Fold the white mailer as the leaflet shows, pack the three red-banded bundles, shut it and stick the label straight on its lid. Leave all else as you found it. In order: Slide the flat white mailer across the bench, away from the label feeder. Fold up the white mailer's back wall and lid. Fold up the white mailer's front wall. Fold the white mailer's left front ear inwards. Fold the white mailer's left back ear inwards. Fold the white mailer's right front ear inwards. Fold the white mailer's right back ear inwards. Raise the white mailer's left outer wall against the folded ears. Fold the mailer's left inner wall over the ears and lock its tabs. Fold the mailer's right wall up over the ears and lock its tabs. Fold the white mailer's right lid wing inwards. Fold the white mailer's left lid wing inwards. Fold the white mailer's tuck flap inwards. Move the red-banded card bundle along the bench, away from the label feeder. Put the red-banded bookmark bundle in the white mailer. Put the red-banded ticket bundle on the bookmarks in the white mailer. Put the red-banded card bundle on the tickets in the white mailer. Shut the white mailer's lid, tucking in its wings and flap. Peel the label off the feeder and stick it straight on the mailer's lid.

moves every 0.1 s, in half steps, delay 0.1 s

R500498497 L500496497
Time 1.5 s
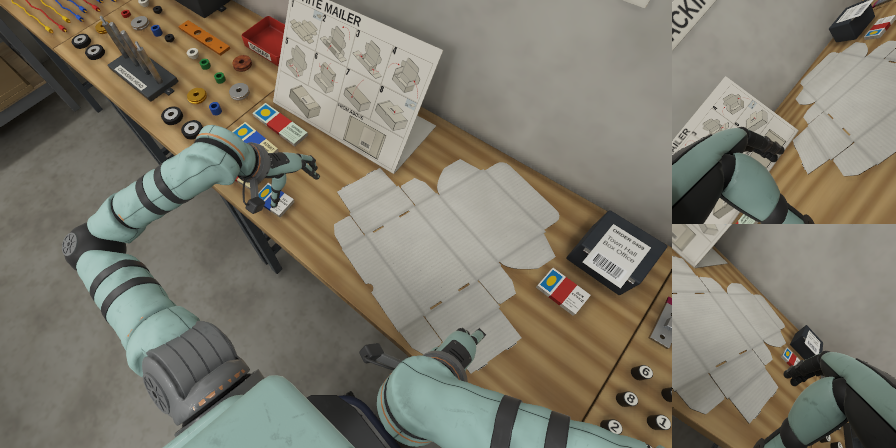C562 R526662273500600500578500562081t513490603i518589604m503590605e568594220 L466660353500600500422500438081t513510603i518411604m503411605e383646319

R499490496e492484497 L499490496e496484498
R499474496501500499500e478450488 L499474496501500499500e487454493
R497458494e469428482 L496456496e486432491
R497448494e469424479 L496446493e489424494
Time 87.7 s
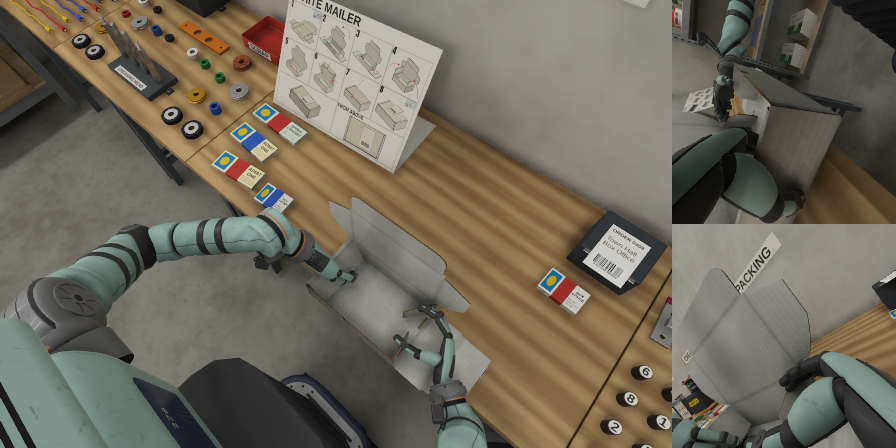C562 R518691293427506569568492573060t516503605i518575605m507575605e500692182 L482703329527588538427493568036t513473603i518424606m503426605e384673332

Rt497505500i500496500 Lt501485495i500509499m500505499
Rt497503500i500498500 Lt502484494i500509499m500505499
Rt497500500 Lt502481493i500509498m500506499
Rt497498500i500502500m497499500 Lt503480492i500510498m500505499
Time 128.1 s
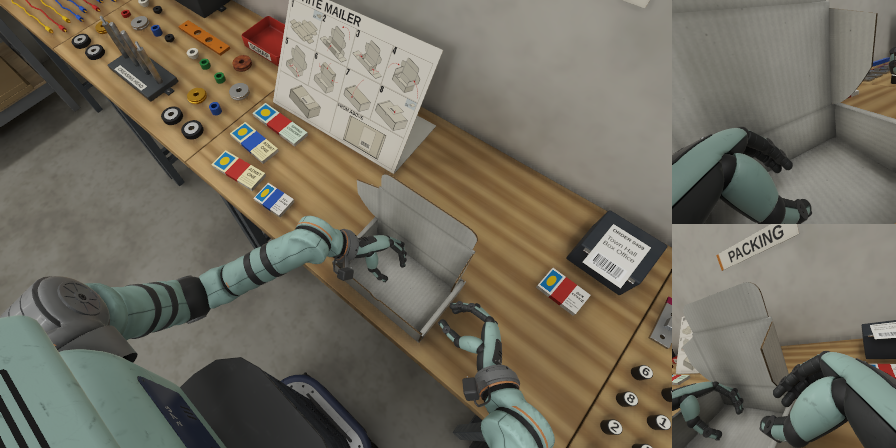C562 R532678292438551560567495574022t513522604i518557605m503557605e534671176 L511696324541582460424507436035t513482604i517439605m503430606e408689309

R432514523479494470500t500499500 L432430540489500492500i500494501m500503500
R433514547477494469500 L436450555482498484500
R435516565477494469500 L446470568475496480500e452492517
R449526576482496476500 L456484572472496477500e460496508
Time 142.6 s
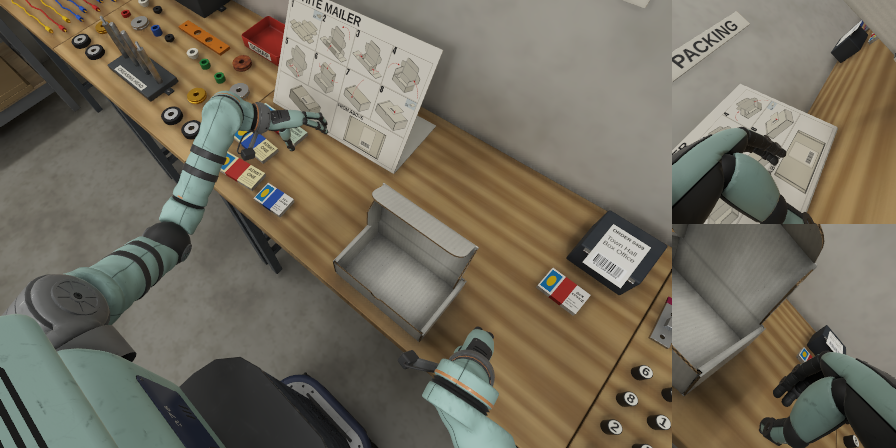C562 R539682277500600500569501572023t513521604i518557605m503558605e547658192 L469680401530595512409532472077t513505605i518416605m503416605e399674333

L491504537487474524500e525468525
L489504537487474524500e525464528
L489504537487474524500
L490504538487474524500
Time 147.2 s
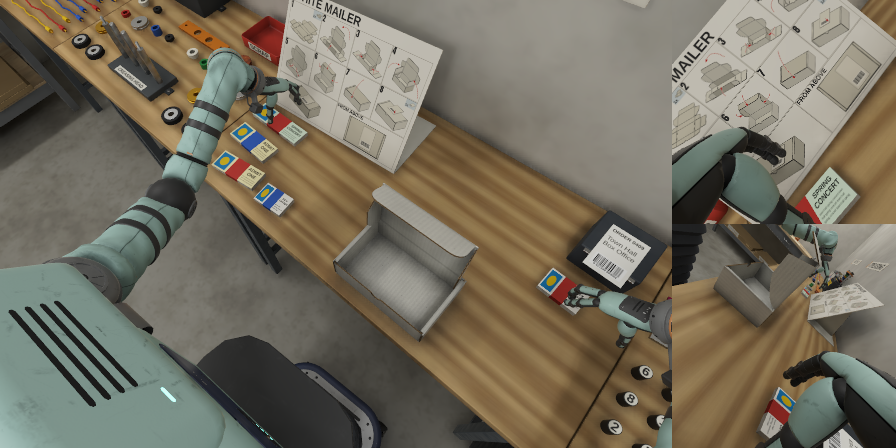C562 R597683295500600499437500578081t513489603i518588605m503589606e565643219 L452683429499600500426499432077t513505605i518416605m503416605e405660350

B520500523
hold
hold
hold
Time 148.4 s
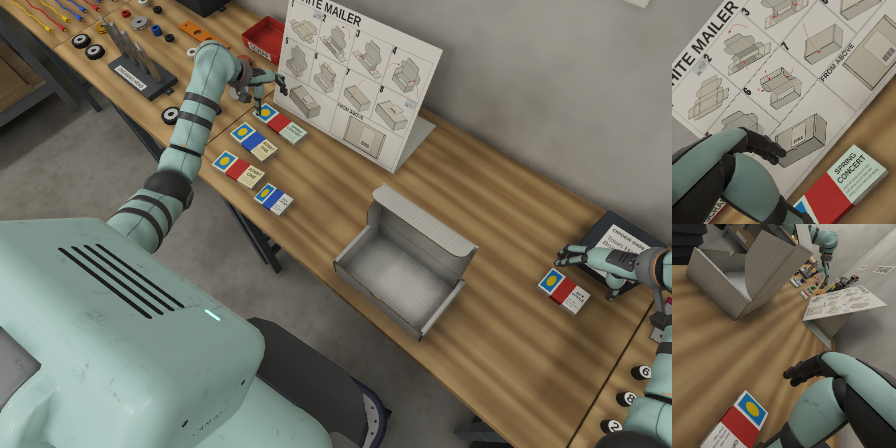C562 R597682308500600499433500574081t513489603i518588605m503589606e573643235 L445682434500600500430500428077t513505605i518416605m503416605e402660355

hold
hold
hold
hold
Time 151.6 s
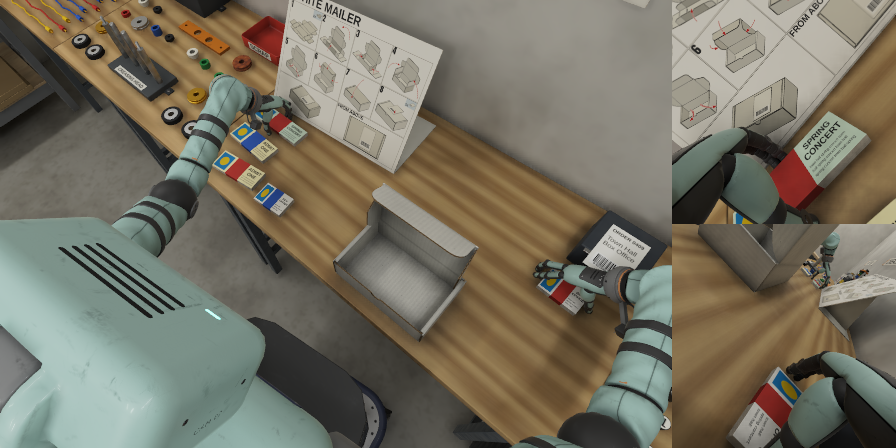C562 R597705310500600500432500574081t512483601i519595602m503599604e568652241 L445705436500600500430500429062t513498605i518423605m504424606e403664352

Rt501509503i499492503m501488501 Lt500498500i500502500m500502500
Rt501511504i499489504m501486502 Lt500496500i500504500m500505500
Li500504500
R499498498i500499500m500494501 Lt500496500i500504500m500505500
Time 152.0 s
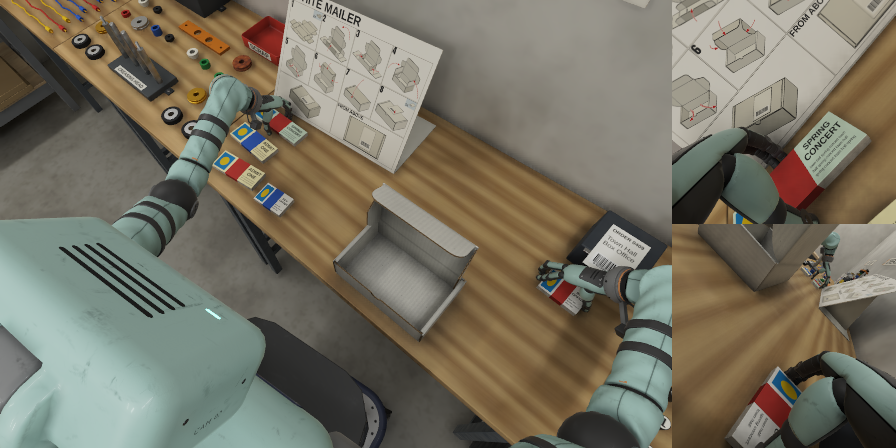C562 R597705310500600500432500574081t513489603i518587605m504588605e568652241 L445705436500600500430500429058t513496605i517426605m504426605e403664352

Rt500502501i500501500m500495500 Lt500496500i500505500m500505500
Lm500505500
Rt500504501i500499500m500501500 Lt500496500i500505500m500505500
R498498497t500511503i500494501m500499500 Li500505500m500505500
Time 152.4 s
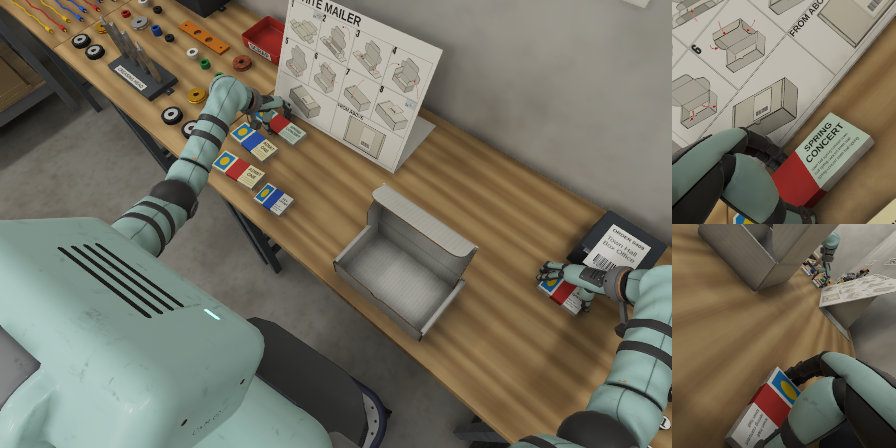C562 R597705310500600500432500574081t513488603i518587605m504584605e568652241 L445705436500600500430500429049t513492605i517431605m504431605e403664352

Rt500518504i500490502m500496500 Lt500501500i500505500m500501500
Rt500520504i500490502m500494500 Lt500495500i500503500m500501500
R498496497 L499494498t500488499i500505499m500503499
R495478493t501519504 L498476497t501481498i500508499m500505499
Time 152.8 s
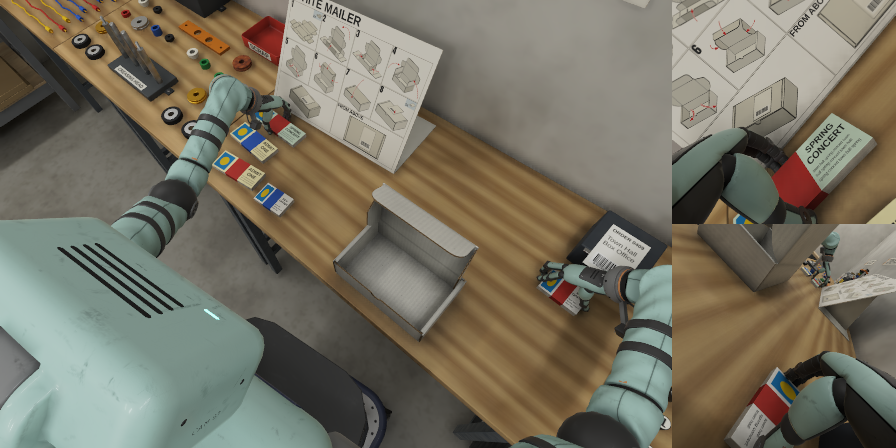C562 R597704310500600500433500574081t512489603i518585605m504584605e568652241 L445705436500600500430500429048t513493605i517433606m504432605e403664352

R489454488 L498452494t501483498i500509499
R481432479 L493432490t501482498i500512499m500507499
R474418472501498502500 L488418486i500512498
R471414469 L488414486
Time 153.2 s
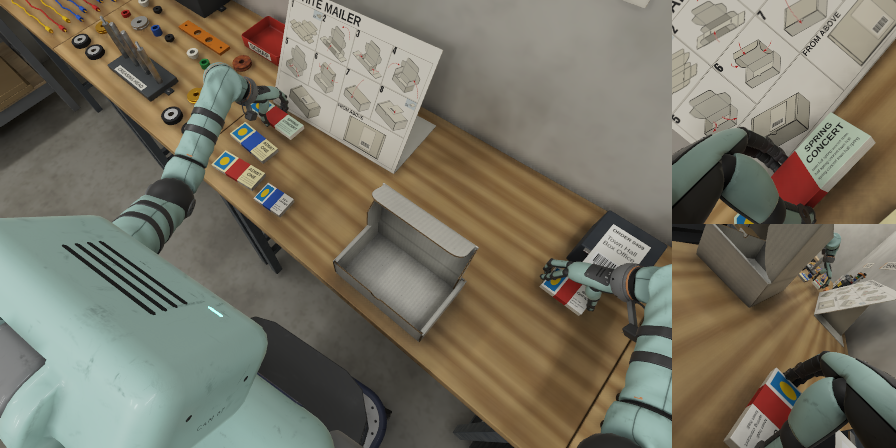C562 R595694307501600500432501574081t512489603i518585606m504584605e570650234 L444694435500600500430500429045t513490605i518433606m504433605e402664352

R474420472 L489420488
R483450482 L493450493
hold
L500496500
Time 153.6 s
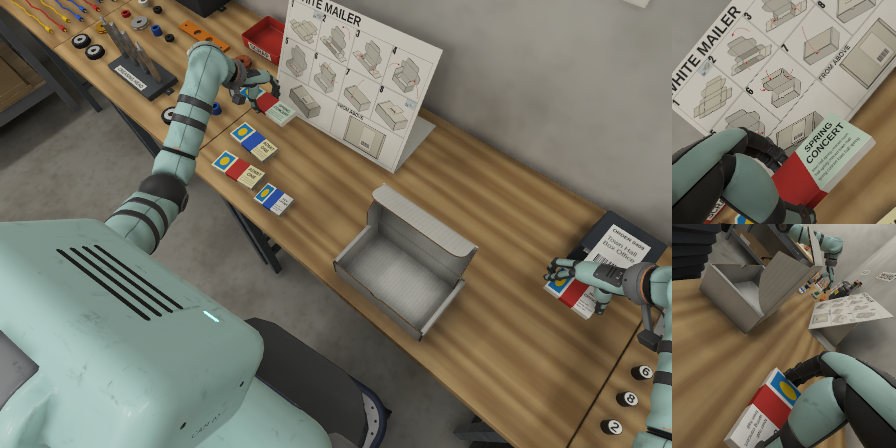C562 R590681302500600500432500573081t512490603i518585606m504584605e573645225 L442681433500600501430501429045t513491605i518434605m504433605e399661354

hold
hold
hold
Rt502519504i499491502 L498494497
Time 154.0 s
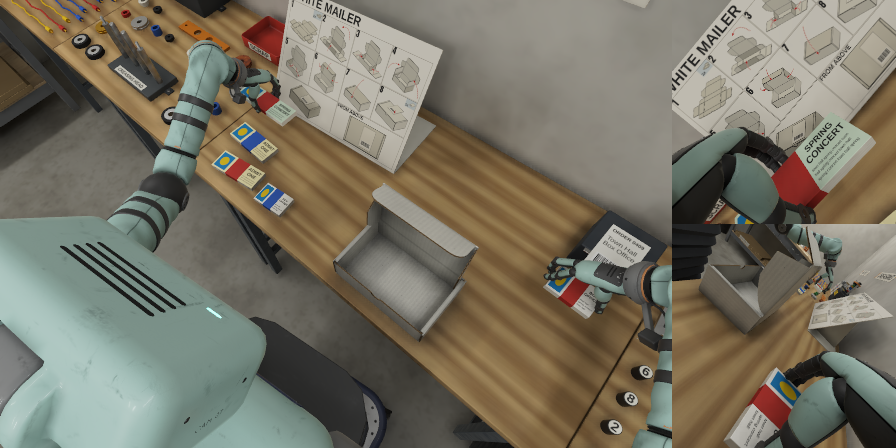C562 R590681303500600500432500573081t512490603i518585606m504584605e573645225 L443681433500600500430500429045t513491605i518434605m504433605e399661354

R499496498 L496494498
hold
hold
hold
B499500499
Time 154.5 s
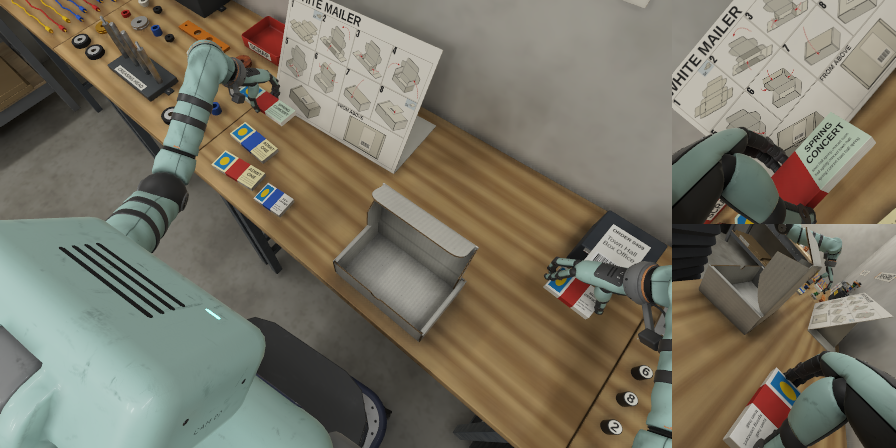C562 R590681303500600500432500573081t513489603i517585606m504583605e573645225 L442681433500600500430500429045t513491605i518434605m504433605e399661354

B491499493
B476497482
B462496473
B457496469
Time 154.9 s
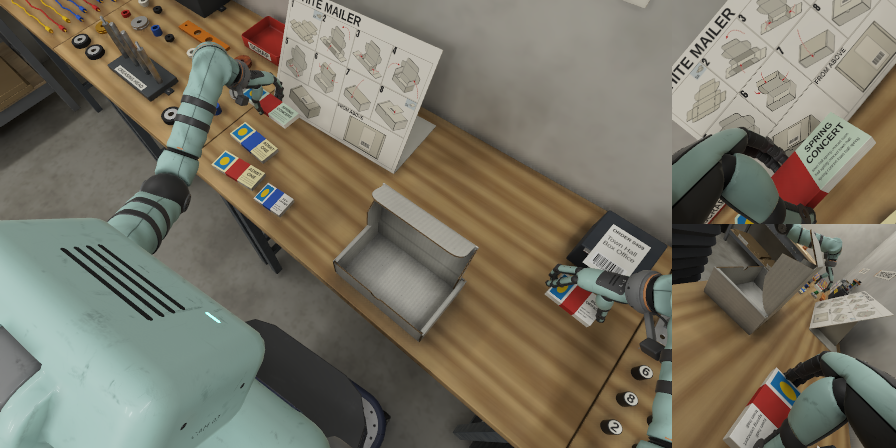C562 R590682297499600499434500575081t513489603i517585606m504583605e570645217 L445682431500600499428500431045t513491605i518434605m504433605e399661351

B463497473
Rt500518504i500492502 Lt502482497 B477498483
L507512515
hold
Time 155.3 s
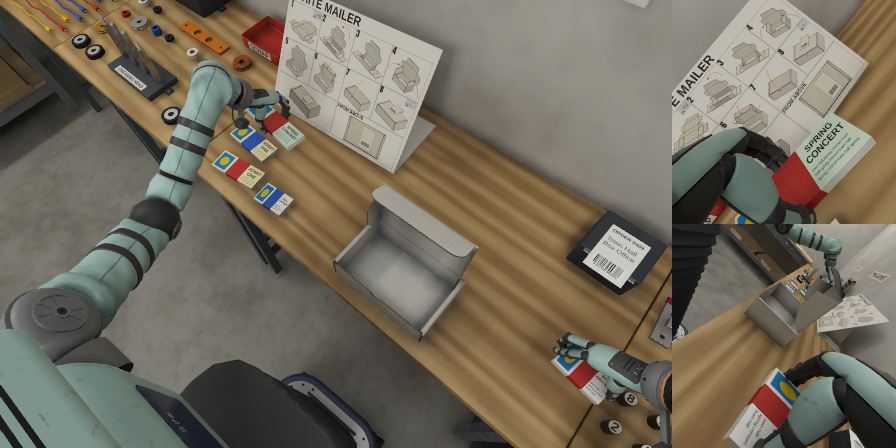C562 R584680267500600502440499580081t513489603i517585606m504583605e560645195 L449678412501600502423502436045t513491605i518434605m504433605e400661341

hold
hold
hold
Rt500514502i500492501m500495500
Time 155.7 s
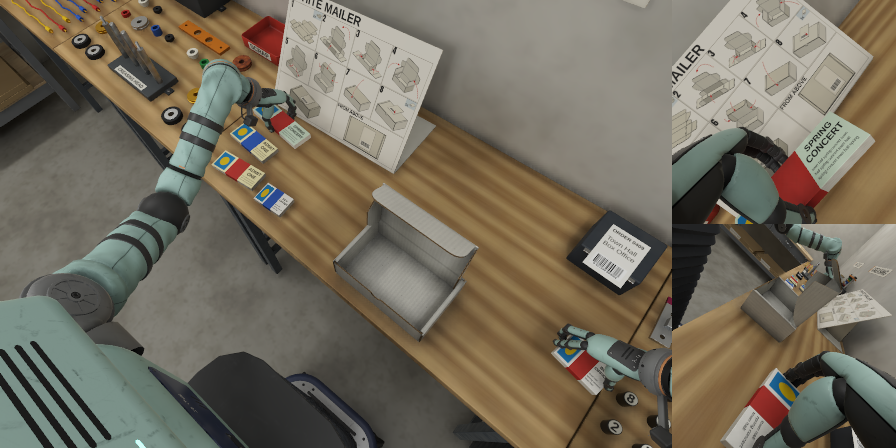C562 R586682272499600499440500580071t513497605i518580607m504581605e560645195 L452682417500600499423500436045t513491605i518433605m504433605e400661341

Rt500508501i500495500
Rt499491497i500508497m500496500 L501500502
R501500504t499489497i500512497m500495500
Rm500495500
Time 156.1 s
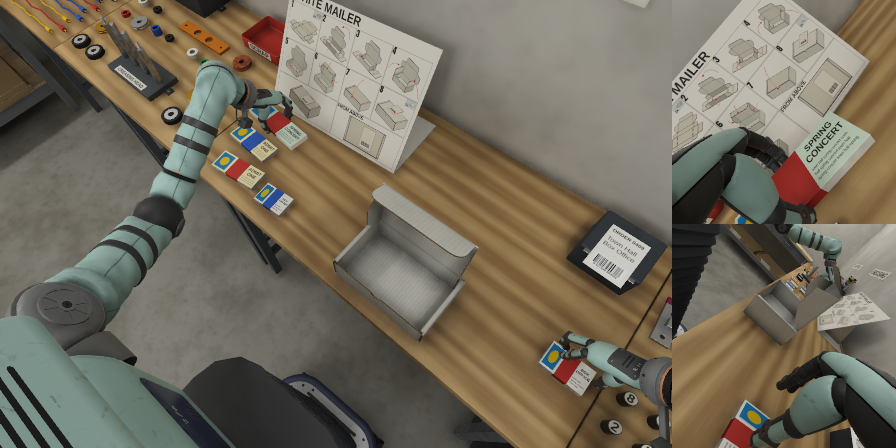C562 R585681270500600500440500580052t513509607i517571608m504576605e560645195 L451680415500600500423501436045t513491605i518433605m504433605e400661341

Rt500498499m500495500 L497494497
Rt500502499m500495500
Rt500504500i501504498m500495500
Rt500504500i501508498m500495500
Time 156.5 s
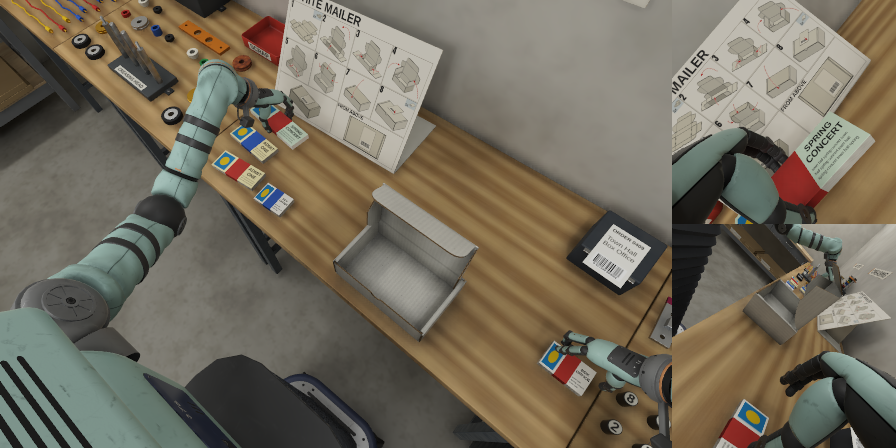C562 R585681270500600500440500580062t513501605i517579607m504570605e560645194 L451681415500600500423500436045t513491605i518433605m504433605e400661341

Rt500505500m500495500
Rm500495500
Rt500504500m500495500
Rt500504500m500495500
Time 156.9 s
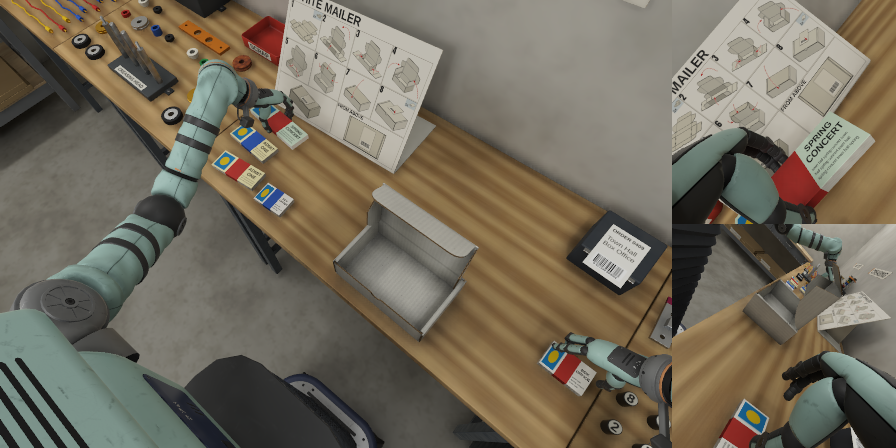C562 R585681270500600500440500580057t513506605i518586605m504564605e560645195 L451681415500600500423500436045t513491605i518433605m504433605e400661341

Rt500504500m500495500
Rt500504500m500495500
Rt500504500m500495500
Rt500504500m500495500
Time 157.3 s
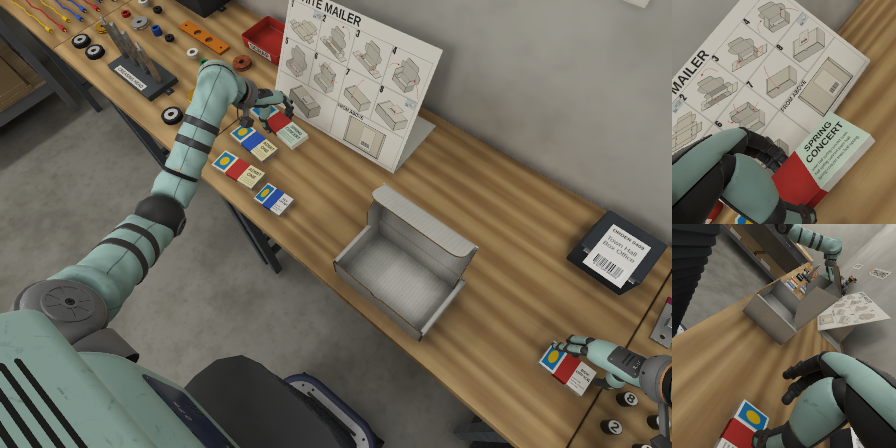C562 R585681270500600500440500580050t513510605i518587605m504558605e560645195 L451681415500600500423500436045t513491605i518433605m504433605e400661341

Rt500504500m500495500
Rm500495500
Rt500503500m500495500
Rt499503500m500495500
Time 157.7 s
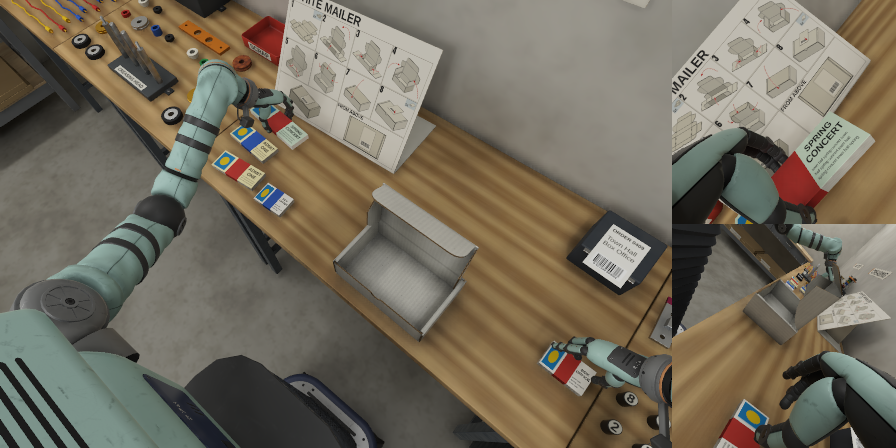C562 R585681270500600500440500580043t513514605i518587605m504552605e560645195 L451681415500600500423500436045t513491605i518433605m504433605e400661341

Rt499504500m500495500
Rm500495500
Rt500504500m500494500
Rt500504500
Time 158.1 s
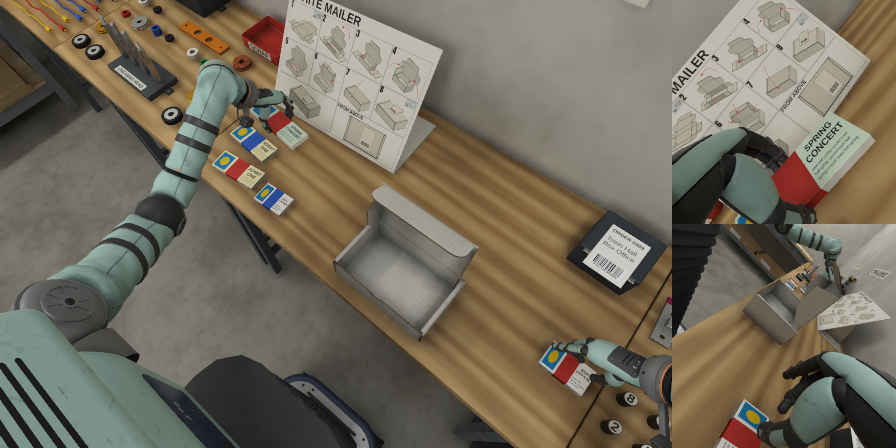C562 R585681270500600500440500580037t512518605i518587605m504546606e560645195 L451681415500600500423500436045t513491605i518433605m504433605e400661341

Rt500504500
Rt500504500
Rt500504500
Rt500504500
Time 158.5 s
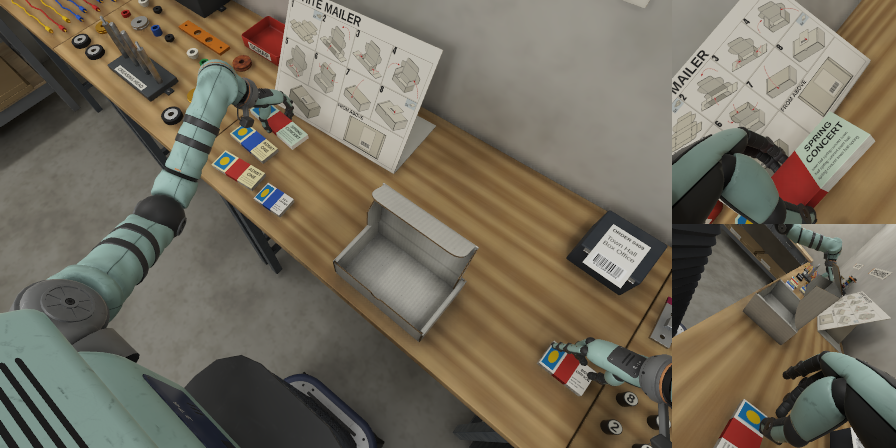C562 R585681270500600500440500580030t513522605i518587605m504542606e560645195 L451681415500600500423500436045t513491605i518433605m504433605e400661341

Rt500504500
Rt500504500
Rt500504500
Rt500504500 Lt500482498i499511499
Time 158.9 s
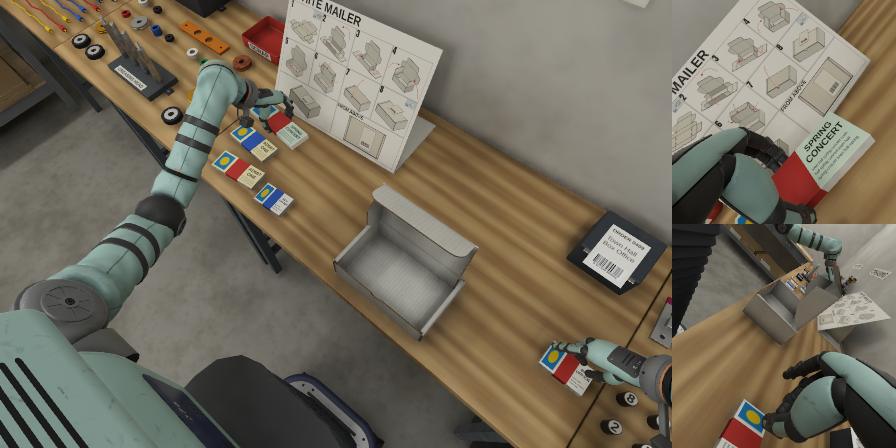C562 R585681270500600500440500580026t513526605i518587605m504542606e560645195 L451681415500600500423500436045t513491605i518433605m504433605e400661341

Rt500504500
Rt500504500
Rt500505500
hold
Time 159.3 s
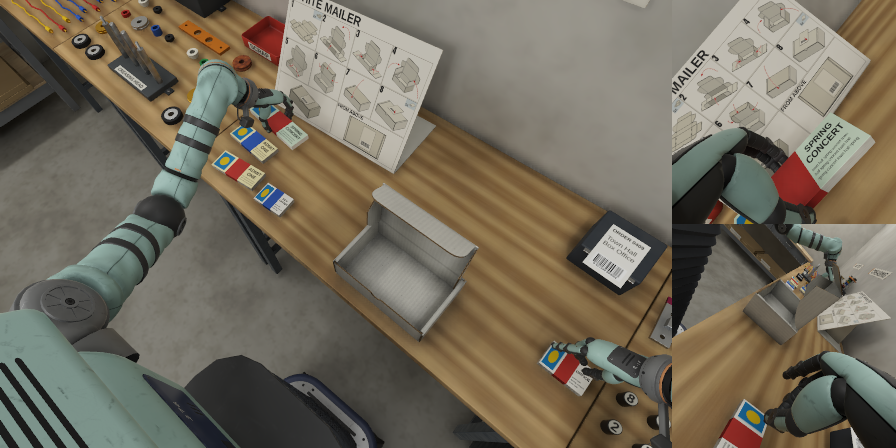C562 R585681270500600500440500580021t513531605i518587605m504542606e560645195 L451681415500600500423500436045t513491605i517433606m503433605e400661341

Rt500505500
Rt500505498i500496501m500498499
Rt501511495i499491502m500496497
Rt500501500i500496500m499500500
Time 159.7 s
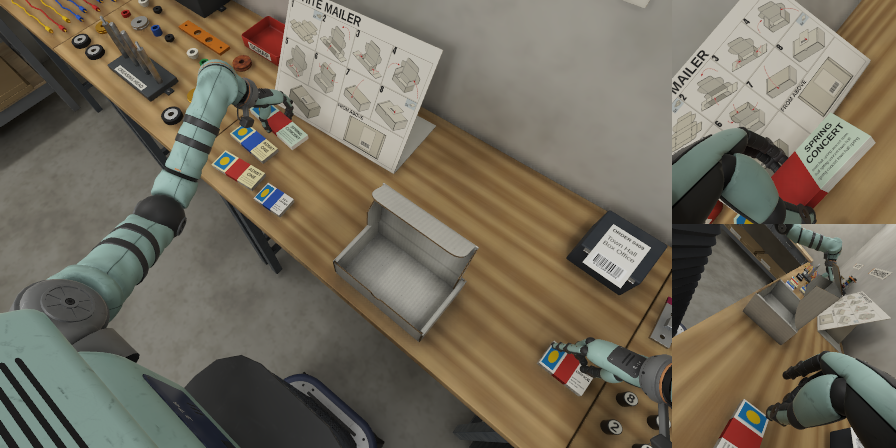C562 R585681270500600500440500580016t513536605i518586605m504542606e560645195 L451681415500600500423500436045t513491605i517433606m503433605e400661341

Rt499499501i500498499
Ri500499499
Ri500497500
Ri500495500
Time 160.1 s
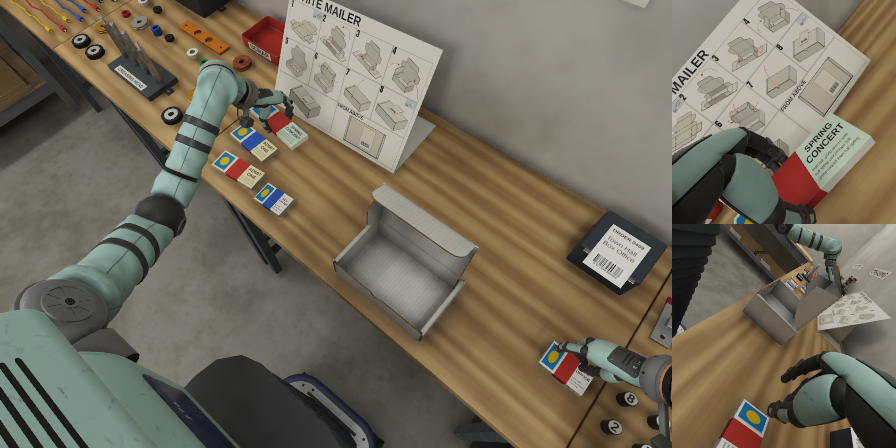C562 R585681270500600500440500580011t513537604i518580605m503542606e560645195 L451681415500600500423500436045t513491605i517433606m503433605e400661341

hold
Ri500496500
Ri500496500
Ri500496500
Ri500496500
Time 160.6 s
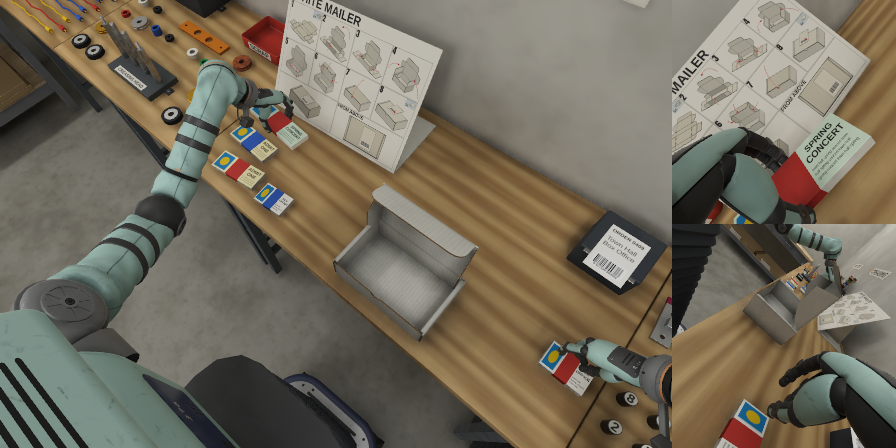C562 R585681270500600500440500580008t513537605i518573605m503542606e560645195 L451681415500600500423500436045t513491605i517433606m503433605e400661341

Ri500496500
Ri500496500
Ri500495500
Ri500495500
Rt499497500i500491500m500504500
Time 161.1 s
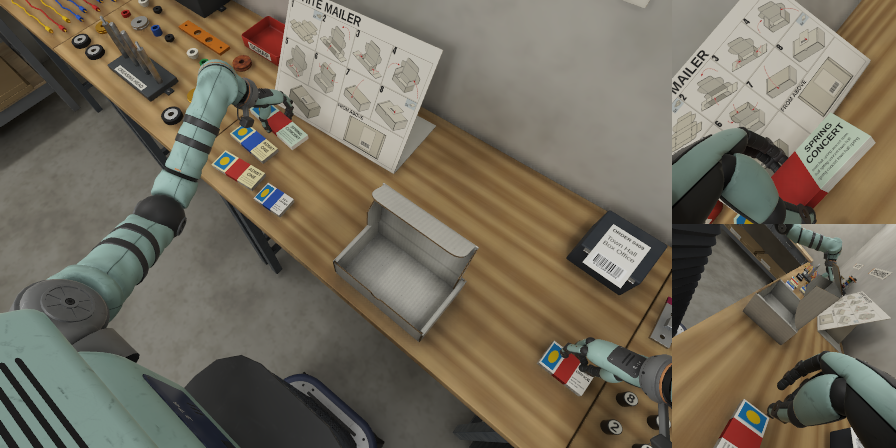C562 R585681270500600500440500580005t513537605i518568605m503542606e560645195 L451681415500600500423500436045t513491605i517433606m503433605e400661341

R500498500500512500500t499486500i500489500m500511500 L507498468500498500500
R501498502500526500500t500481500i500497500m501517500 L522500427
R502498499500534500500t500478500i500506500m501518500 L529502402500496500500
R503496497502538499500t500479500i500514500m500519500 L530502396500496500500
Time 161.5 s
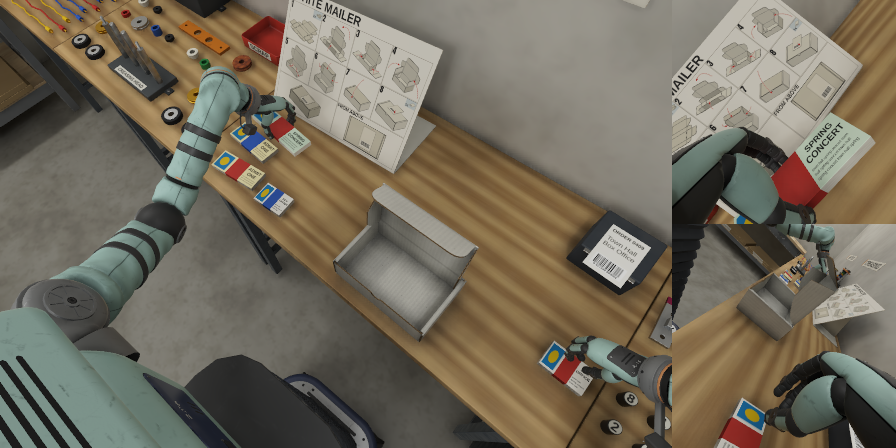C562 R585681271500600500448500585015t513527605i518558606m503551605e559645193 L453681408500600500423500436045t513491605i517433606m503433605e398666338

R503498500502538499500t500480500i500517500m500518500 L530502396500496500500
R503498503500538500500t500481500i500518500m500519500 L530502399497496500500
R503498503500538500500t500484499m500518500 L531502400497496500500e512538456
R501500502500538500500i500508499 L531504400499496498500
